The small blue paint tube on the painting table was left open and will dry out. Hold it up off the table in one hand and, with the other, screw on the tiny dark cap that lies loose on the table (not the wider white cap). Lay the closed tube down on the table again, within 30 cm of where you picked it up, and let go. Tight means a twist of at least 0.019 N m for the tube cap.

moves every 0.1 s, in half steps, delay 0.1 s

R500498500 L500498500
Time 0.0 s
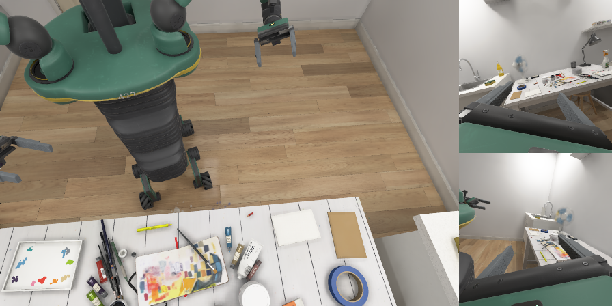C563 R378650314598507484488461409110e313573355 L551642409500507400410542503110e515570463

B504503505
B515511517
B527520531
B535527540
B537530543
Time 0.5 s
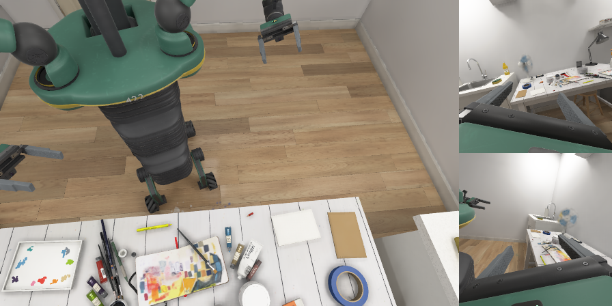C563 R392650306599506490494461408110e323573346 L558641413507507400410543497110e519570464

B534527540
B525519530
B512508515
L483488503
hold
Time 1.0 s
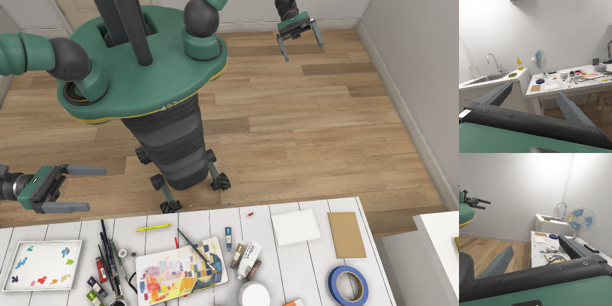C563 R424650296600508502505461408110e350573325 L577644421517507402410542487110e530570467

hold
hold
hold
R505496504
hold
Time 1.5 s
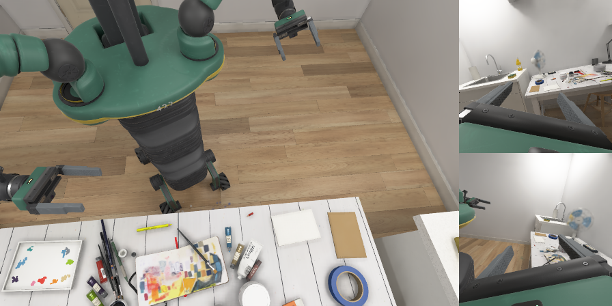C563 R421650296600507501504462408110e349573326 L574642420517507402410542487110e529570467

hold
hold
hold
R501502494502502503497
R502506487505506509488
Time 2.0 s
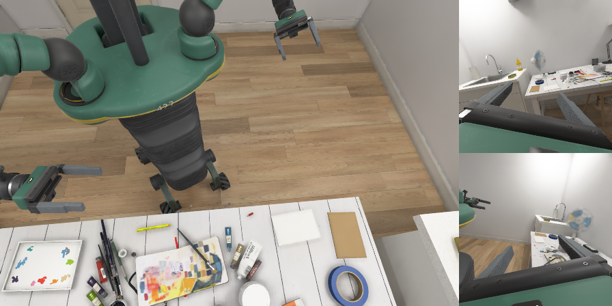C563 R421650296600507501504462408110e350573326 L574642420517507402410543487110e529570467

R502510477509512515500
R505516466514516522490
R506520461517520524500
R506522461518520526490
R504524460517520527500
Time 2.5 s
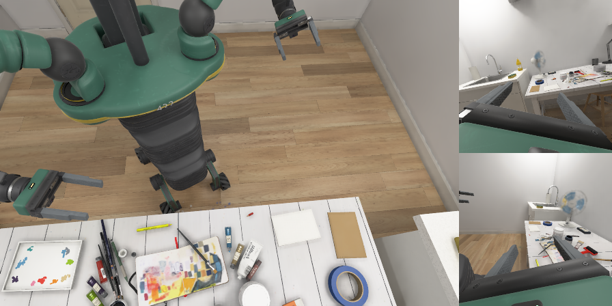C563 R422654288596525490497473404082e355567326 L574642420517507402410543487110e529570467

R504524460517520527490
R503524463517522527500
R503526463517522527491
R502528466517520527500
R502530466517520527490
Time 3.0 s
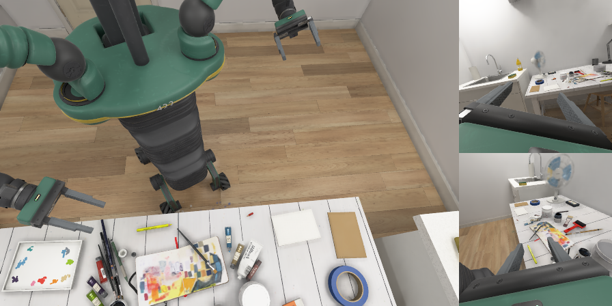C563 R424662278584550479484486402059e365558327 L574642420517507402410542487110e529570467

R502532468517520527500
R500532469518520529490
R500532469518520529500
R499532472517520527490
R501532476517522527500
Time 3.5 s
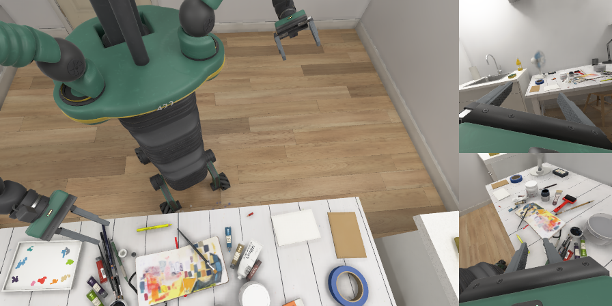C563 R424671270565573476469496405032e377554325 L574642420517507402410542487110e529570467

R502534477516520526500
R509540476512514519497
R516546476507508512500
R521554477
R526558482499502503500
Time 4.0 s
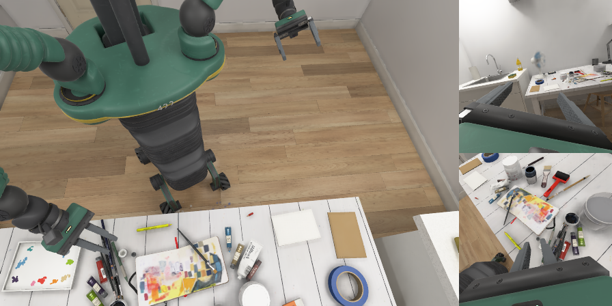C563 R427682263548585478458501409026e387556319 L574642420517507402410542487110e529570467

R528558485
R525552487
R518538491
R511520495
R503508498
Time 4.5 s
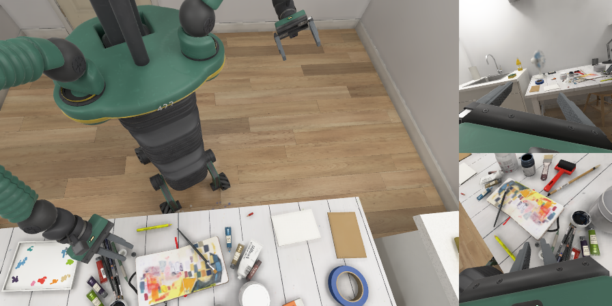C563 R434696260548585477457500410026e386568309 L574642420517507402410542487110e529570467

R502502499
hold
hold
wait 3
R497494502
hold
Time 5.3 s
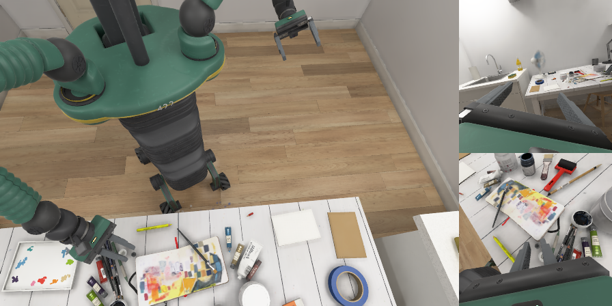C563 R435697260548585477457500410026e385570308 L574642420517507402410542487110e529570467

hold
hold
R499502498
R501508497502500499497
R507516496
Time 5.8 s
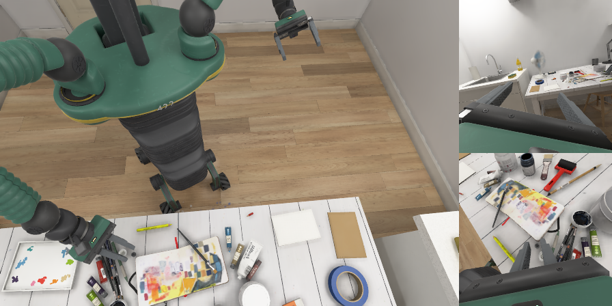C563 R435697259548585477457500410026e385570308 L574642420517507402410542487110e529570467

R511522495
R510522494
R502520496
R500516500
R498514501
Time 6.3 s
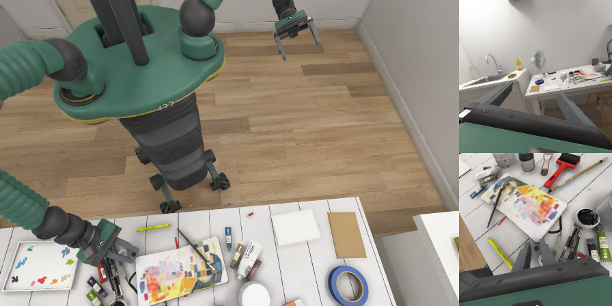C563 R437703258548585478457501410023e385575304 L574642420517507402410542487110e529570467

R498510501
R498506501
hold
hold
hold
R498496501500500500497
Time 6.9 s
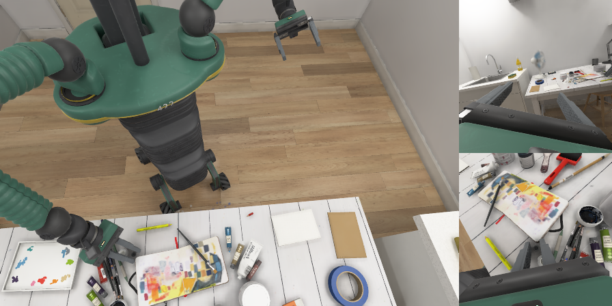C563 R437706258548585478457501410023e383578303 L574642420517507402410542487110e529570467

hold
R498498501500500500497
hold
R498498501499500498497
hold
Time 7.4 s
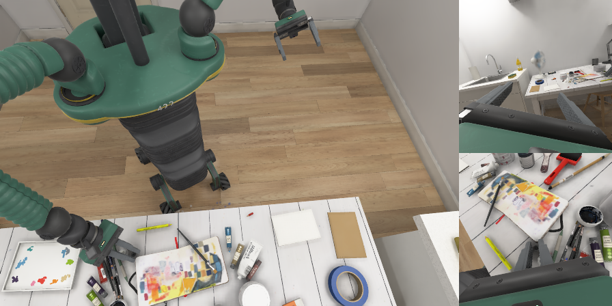C563 R437705258548585478457501410014e383578303 L574642420517507402410542487110e529570467

R498496501500500500497
hold
hold
hold
hold
R497490499 L490500487500502500500
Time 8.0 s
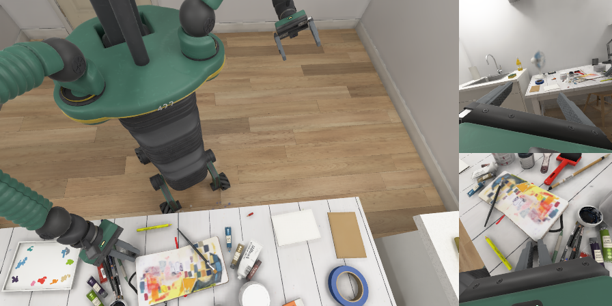C563 R437705258548585478457501410014e383578303 L574642420517507402410542487110e529570467

R498478501 L482502471501506502493
R503460501 L471508445501512506500
R504448500503500498500 L460512424502516508494
R514450501513504490500 L453514412502520508500
R523456502523508481500 L449516409502520508494
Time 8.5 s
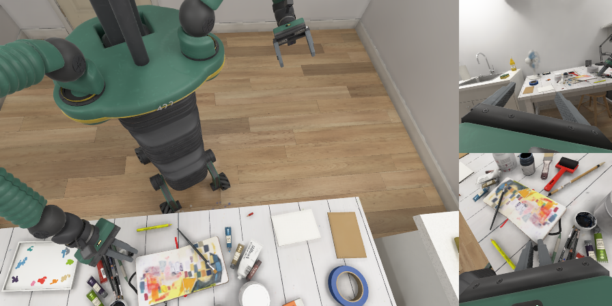C563 R437698258548585478457501410014e387572306 L569645409510508401408539494097e531568463

R527460502527508476500 L447518406501520509500
R530460503529508475500 L447516406501522509494
R533462503529508475500 L448516408502522508500
R533462503529508475500 L449514407504520507494
R534464502529508475500 L449514407502520508500
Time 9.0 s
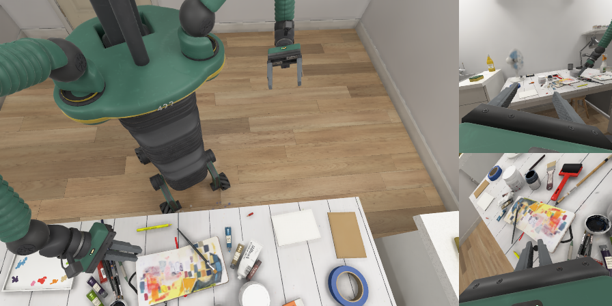C563 R445688259563577493453531417014e395570306 L556650384490509401406532513085e539569454

R534466502529510475500 L448516408502520508494
R536468506529510475500 L449516409504520510500
R539470506529510475500 L449514409504520510494
R541474505529508475500 L451514408502520508500
R542476507529508475500 L451516408502520508494
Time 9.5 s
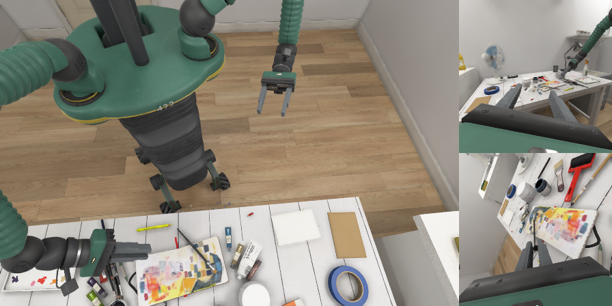C563 R455679260579561506457562434014e394576303 L543655359471510405408524531067e548573442

R542480507529510475500 L452516410502520508500
R543482509529510475500 L452516410502518508494
R544484510529508475500 L452514410502518508500
R545484508528510473500 L451514408502520508494
R545484508529510475500 L451514408502520508500
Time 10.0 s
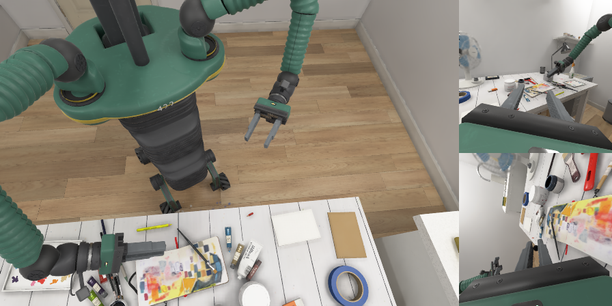C563 R467675262591539514469585458014e393586298 L530659334453508412414516548055e556582425

R543484509529510475500 L452514410502518508495
R544484510529508475500 L453514412502518508500
R543484509527510476500 L454514411502518508494
R542486507527510476500 L453514409502518508500
R537486507526508477500 L453514409502518508494
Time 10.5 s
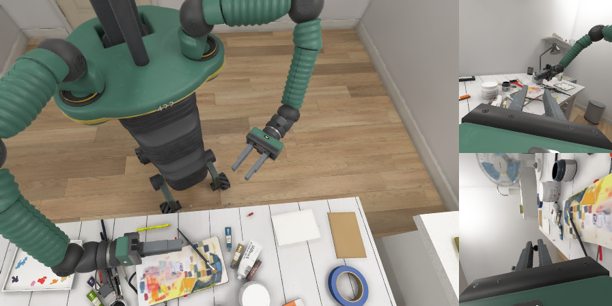C563 R479671263598514513488598485014e393597295 L517664310436505423424509564038e558593403

R529488505520506483500 L453514409502518508500
R517492504513504490500 L454514411502518508494
R507494503 L451514413501518506500
L450510418501516506500
R499496503 L452506433500510504500
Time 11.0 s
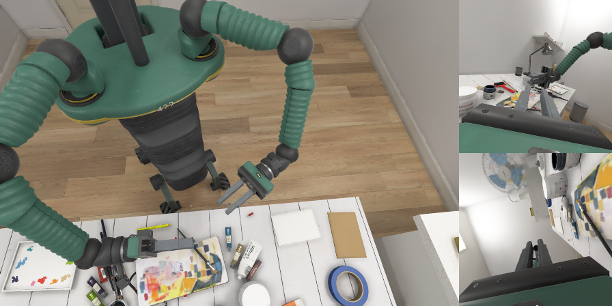C563 R486670264600500509500600501014e394604294 L504669285423501436436502577026e551607379

L455502450
L458498462
L459496469
L469496477
L483496487
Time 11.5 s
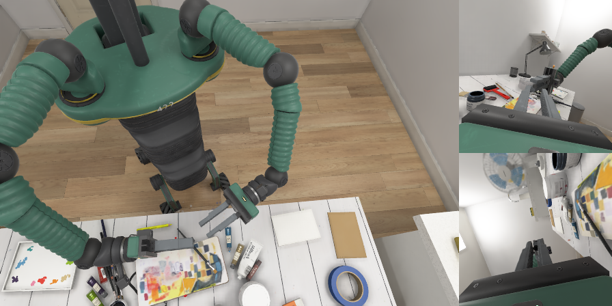C563 R486669264600500509500600501014e394604294 L491670271420500440440500580026e543614368

L492498495
hold
L499496503
hold
hold
hold
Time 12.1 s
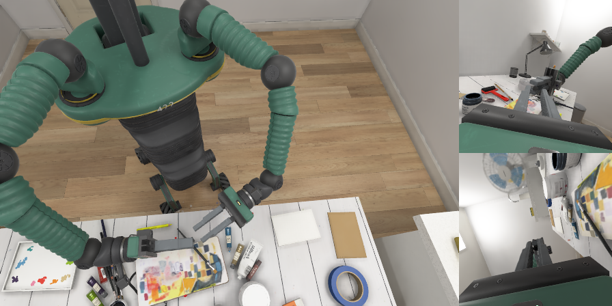C563 R486669264600500509500600501014e394604294 L489670269420500440440500580026e542615366

hold
hold
R502496503 L500494504
hold
R502496503
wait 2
L497496499
L492496495500498500497
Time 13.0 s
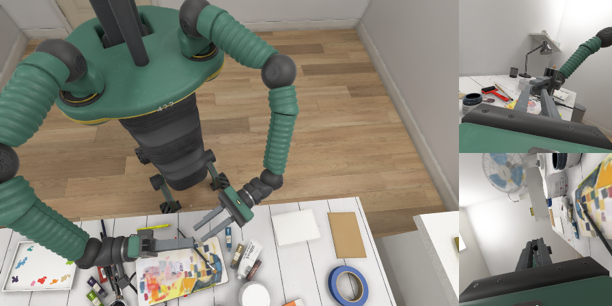C563 R486669264600500509500600501014e394604294 L489670269420500440440500580026e542614367

L488496491
L485498491
L488498491
L491496496
L496496500
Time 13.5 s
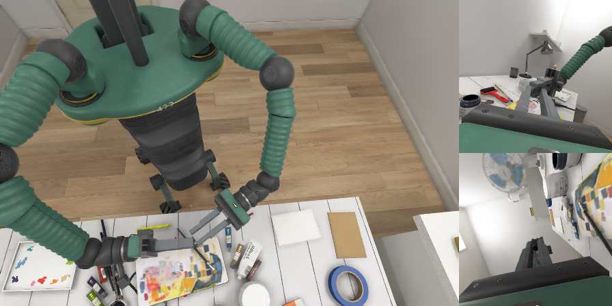C563 R486669264600500509500600501014e394604294 L486670267421500439439500579023e540615365

hold
hold
L501496502500500500497
hold
L499496503500500500497
L499498503500500500497
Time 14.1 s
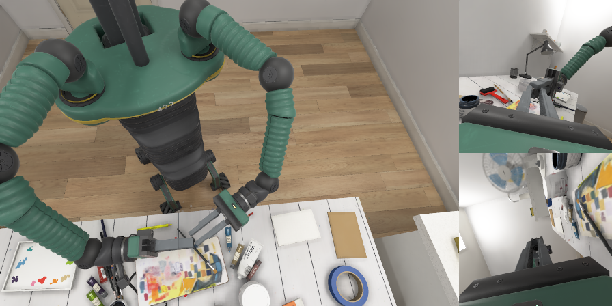C563 R486669264600500509500600501014e394604294 L486669266421500439439500579020e540615365

hold
L499496503500500500497
hold
L499496503500500500497
R501498502
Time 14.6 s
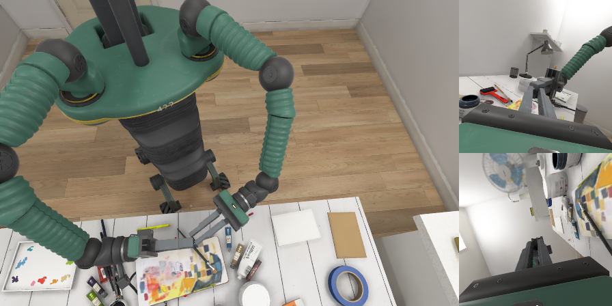C563 R486669264600500509500600501014e394604294 L486670266421500439439500579014e540615365

L499496503500500500497
hold
hold
R501498502500500500512
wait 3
R498496501 L507498507
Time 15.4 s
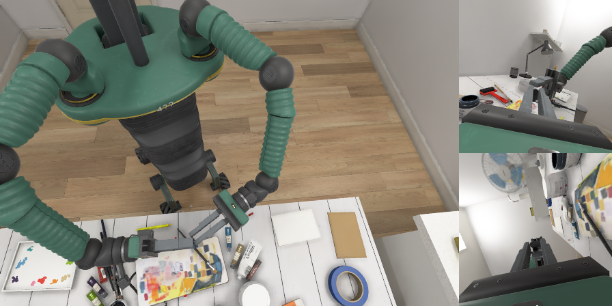C563 R486670264600500510500600501026e394604294 L485669266421500439439500579014e540614365

R494496499 L519498516
R494496499498502504500 L535496530501500502500
R500496500495506515500 L549492545506500506500
R509496504491508524503 L557490554514500510500
R521496511489508532500 L555486555522500517500
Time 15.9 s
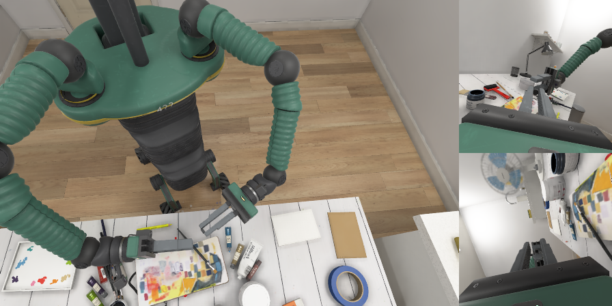C563 R486670263600507507493600499026e394601294 L494669273421500439439496579014e544613369

R526496515489508535500 L550486554527500521500
R527496516488510538500 L547486553528502523500
R526498515488510538500 L546484552528502523500
R524498516488510538500 L546484552528500523500
R523498514487510536500 L546484552530500522500
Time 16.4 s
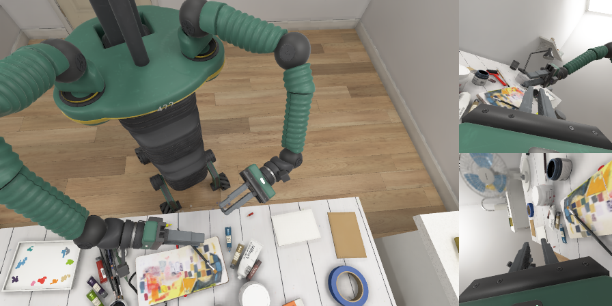C563 R492670266592538496461592490029e400580301 L507666287421500439443465574014e550606378

R523500514489510535500 L546486552531500523500
R523502514490510537500 L546484552528502523500
R523502514488510538500 L546484552528502523500
R523502514488510538503 L546486552528500523500
R520506513488510538500 L543486551528500523500
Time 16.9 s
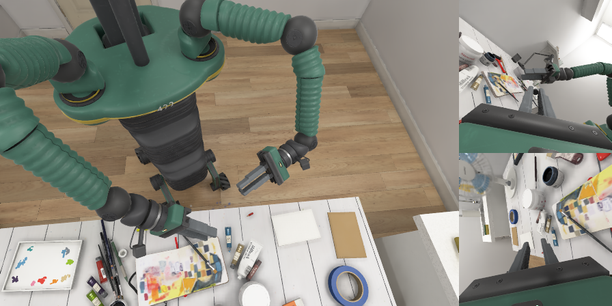C563 R499671270574565483433573486029e411564311 L519663301421501439453435560014e553600385

R517506513487510536500 L543484551528500523500
R517508513487510536500 L542486549527500521500
R520508513490512537500 L534488540523502519500
R520508513488512538500 L524490527517502513500
R516508511487510536500 L512492516509500506500
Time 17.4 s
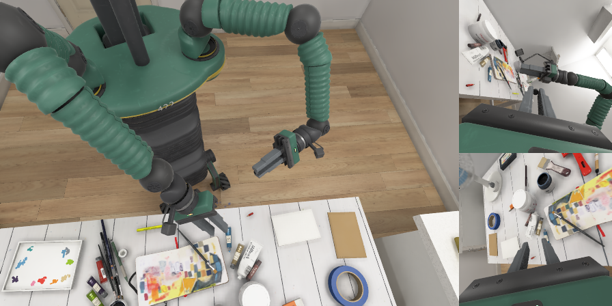C563 R504673273546583469411545487032e426559322 L530660313421500439468415542014e556597391

R514508508487510536500
R511510507487510536503
R510512505487510536500
R510518501489510532500
R512524497491508527500
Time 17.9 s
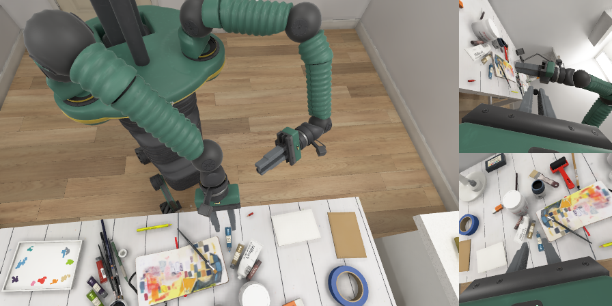C563 R509677275514589457401512492035e441564328 L532660314421500439469414540014e556596392

R510538489493506519500
R508552479
R504558469
R501558467
R499548472
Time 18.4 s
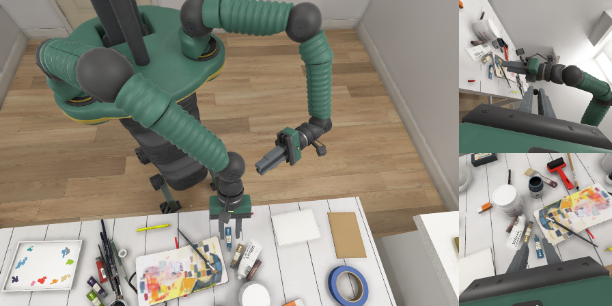C563 R512690270502588453400500496035e452579326 L532660314421500439469414540014e556596392

R498530482
R498514489
R498506497500500500500
hold
hold
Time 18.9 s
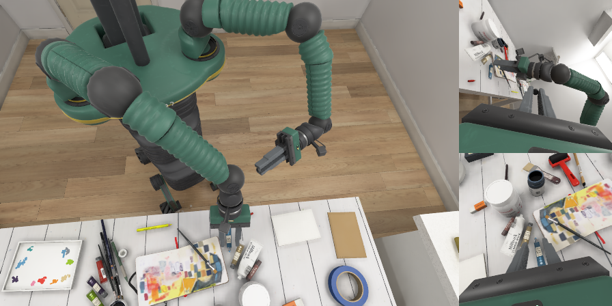C563 R512697266502588453400500496035e454586323 L532660314421500439469414540014e556596392

hold
hold
R496496500
R494496499 L494498499
R494496499
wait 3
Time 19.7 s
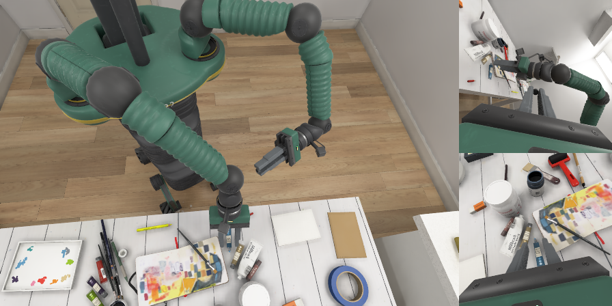C563 R511697266503588453400501496035e454586323 L531660314421500439469414540014e556596392

R498502501500500500497
R497506499500498500500
R497514499500498500497
R497522499500498500500
R498524501
R498520501499498498500
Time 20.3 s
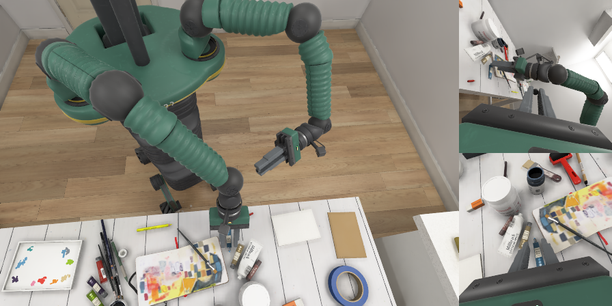C563 R511699266503588453400500495030e455589322 L531660314421500439469414540014e556596392

R497516499
R498514501
R498510501
R497506502
hold
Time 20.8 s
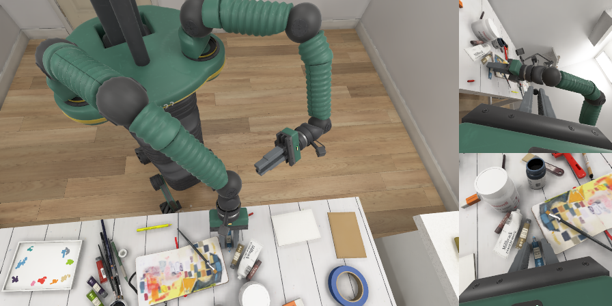C563 R512705266504588453400501494030e456592322 L531660314421500439469414540014e556596392

hold
hold
R497496499500500500497
hold
R498498501500500500497
hold
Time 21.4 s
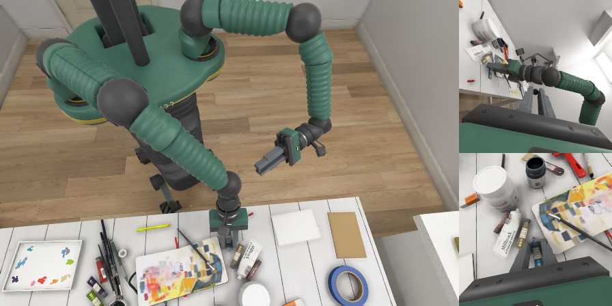C563 R511706266504588453400501494027e456592322 L531660314421500439469414540014e556596392

R498496501500500500497
hold
R497496502500500500497
hold
R498496501500500500497
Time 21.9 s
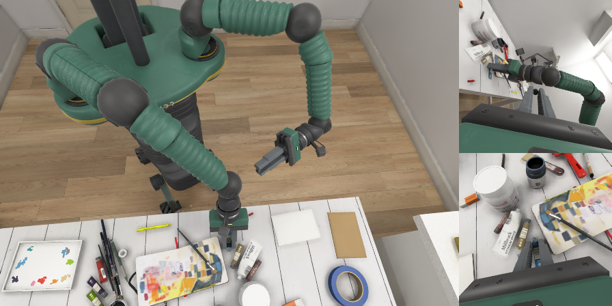C563 R512706266503588453400500494018e456593322 L531660314421500439469414540014e556596392

hold
hold
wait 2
R497498502499500498497
hold
R497498502500500500500
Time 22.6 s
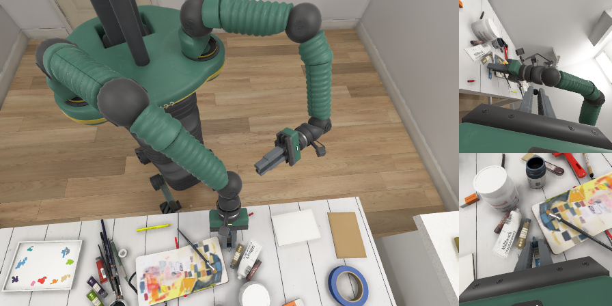C563 R512706266504588453400501494016e456592322 L531660314421500439469414540014e556596392

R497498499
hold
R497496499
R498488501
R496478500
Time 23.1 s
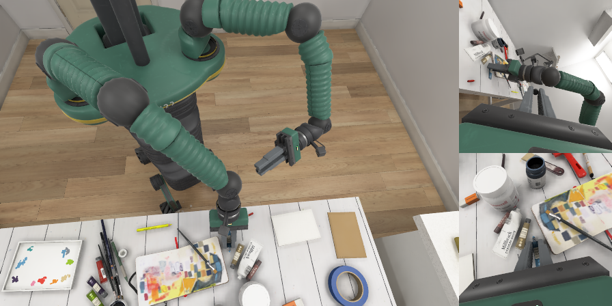C563 R512706266503588453400500494016e456593322 L531660314421500439469414540014e556596392

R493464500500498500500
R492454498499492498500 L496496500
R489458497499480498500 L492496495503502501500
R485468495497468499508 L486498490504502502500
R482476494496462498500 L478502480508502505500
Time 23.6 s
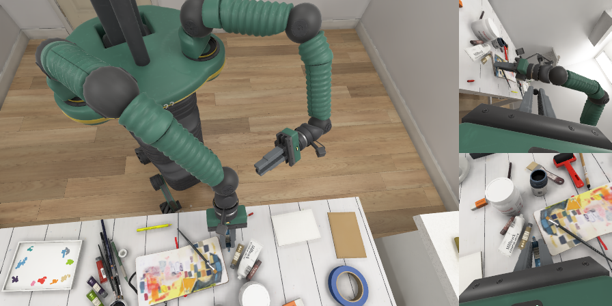C563 R510697265507588453401501487017e452585322 L531660313421500439470413539014e556596392

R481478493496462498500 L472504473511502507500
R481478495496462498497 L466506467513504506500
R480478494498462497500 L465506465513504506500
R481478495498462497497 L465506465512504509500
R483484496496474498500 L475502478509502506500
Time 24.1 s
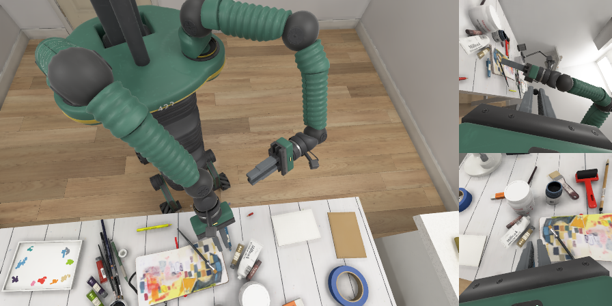C563 R506692264525586456412502453011e444574321 L524662306419501442476408532014e553598386

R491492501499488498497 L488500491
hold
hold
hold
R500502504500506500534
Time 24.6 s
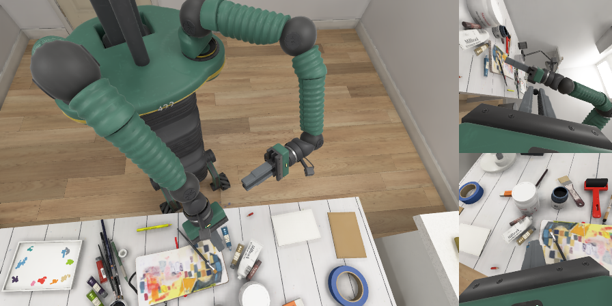C563 R505690263532585458418502442000e441572320 L521663303418501443479406528014e552599383

R506506506501512502500 L499496503
R512512509504520502500 L517496516
R517516513504528502500 L536496527
R519520516505534504500 L539490537
R520518518505532504500 L530486538
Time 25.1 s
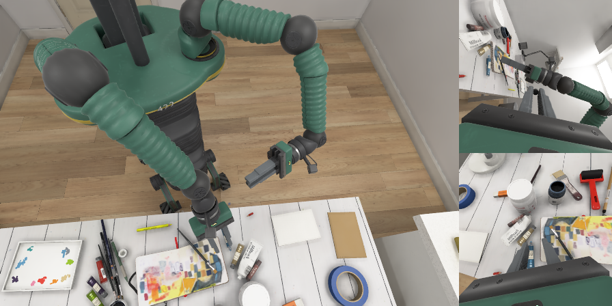C563 R507693264524587456411502455034e445576320 L525662305418501443479406528014e553600385

R512514512502524503500 L514486527
R507508507501516502500
L496496500
R499498503500504500500
R498498501
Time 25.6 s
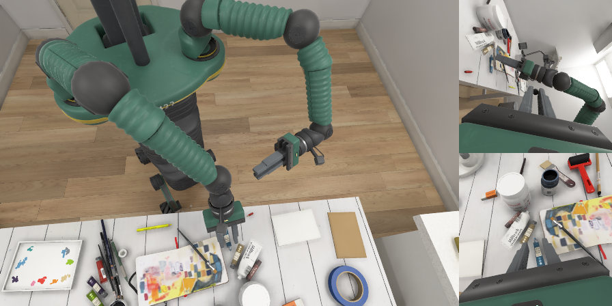C563 R511697267513588455404500473034e450582321 L530661311418501443479406528014e554598388

hold
hold
hold
R498500501500500500497
R499506503500498500500
R498514504500496500497
